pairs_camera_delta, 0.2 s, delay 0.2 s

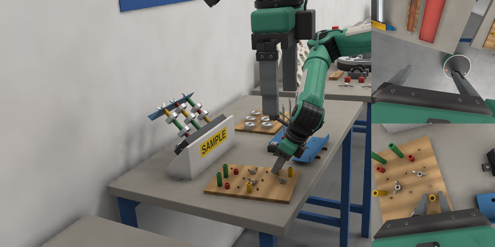R 294 142 1287, -31 79 53, 53 -32 79, 28. L 136 -43 573, 10 94 32, 43 -33 84, 110. Base. Camera 611, -10 -94 -32

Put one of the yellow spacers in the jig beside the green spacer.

R: position x=+0 y=-1 z=-1 rotation rx=+0.0 ry=+0.0 rz=-0.1 grip=-28 | L: position x=+0 y=+0 z=+0 rotation rx=+0.0 ry=+0.0 rz=+0.1 | base forward=+0 left=+0 turn_left=+0.0
